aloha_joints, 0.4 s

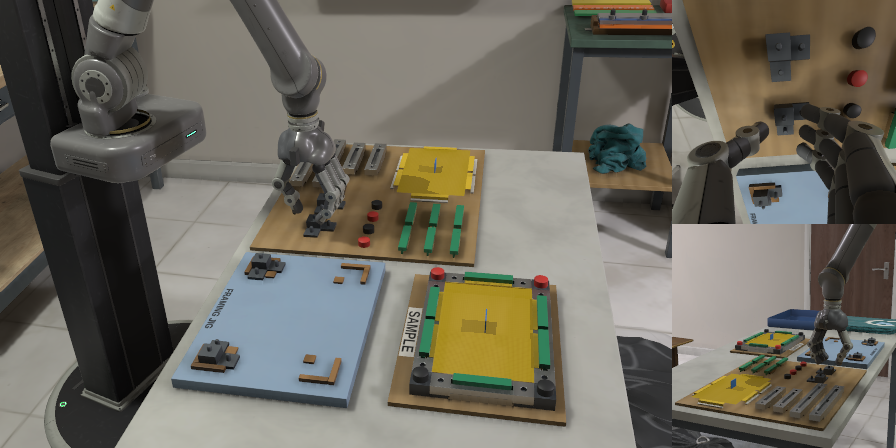R joints -16 22 -4 129 -5 33 -8, 462 87 67, 2 0 -100, 99 16 2, 40, tips 0 -33 176, 30 30 178, 0 31 178, -30 30 178. Torso joints 736. Camera 1164 -1023 782, -43 75 -50, 88 48 -5
[-0.276, 0.378, -0.069, 2.253, -0.093, 0.572, -0.141, 0.26, 0.000, -0.033, 0.176, 0.030, 0.030, 0.178, 0.000, 0.031, 0.178, -0.030, 0.030, 0.178, 0.736]

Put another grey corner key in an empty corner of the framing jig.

[-0.268, 0.424, -0.062, 2.253, -0.071, 0.519, -0.135, 0.22, 0.000, -0.028, 0.176, 0.030, 0.026, 0.178, 0.000, 0.026, 0.178, -0.030, 0.026, 0.178, 0.736]
